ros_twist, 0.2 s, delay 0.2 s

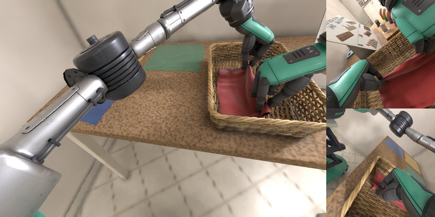R 513 -79 842, -1 3 -100, -14 99 3, 0, tips 15 39 125, 16 52 126, 6 45 63, -10 43 56, -22 41 51. L 685 -52 846, 0 3 -100, -15 99 3, 0, tips 15 -40 126, 16 -54 126, 7 -45 63, -10 -43 56, -22 -42 51. Base. Head 22 28. Camera 241 34 1099, 59 33 -73, 35 -93 -14

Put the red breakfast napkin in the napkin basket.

right_twist: {linear: {x: 0.001, y: -0.025, z: -0.020}, angular: {x: 0.03, y: 0.02, z: 0.00}}
right_gripper: {position: 0.000}
right_thumb: {thumb_x: 0.000, thumb_y: 0.000, thumb_z: 0.000}
right_index: {index_x: 0.000, index_y: 0.000, index_z: 0.000}
right_middle: {middle_x: 0.000, middle_y: 0.000, middle_z: 0.000}
right_ring: {ring_x: 0.000, ring_y: 0.000, ring_z: 0.000}
right_little: {little_x: 0.000, little_y: 0.000, little_z: 0.000}
left_twist: {linear: {x: 0.001, y: -0.025, z: -0.016}, angular: {x: 0.03, y: 0.04, z: 0.00}}
left_gripper: {position: 0.000}
left_thumb: {thumb_x: 0.000, thumb_y: 0.000, thumb_z: 0.000}
left_index: {index_x: 0.000, index_y: 0.000, index_z: 0.000}
left_middle: {middle_x: 0.000, middle_y: 0.000, middle_z: 0.000}
left_ring: {ring_x: 0.000, ring_y: 0.000, ring_z: 0.000}
left_little: {little_x: 0.000, little_y: 0.000, little_z: 0.000}
cmd_vel: {linear: {x: 0.000, y: 0.000}, angular: {z: 0.00}}
head: {pan: 0.00, tilt: 0.00}
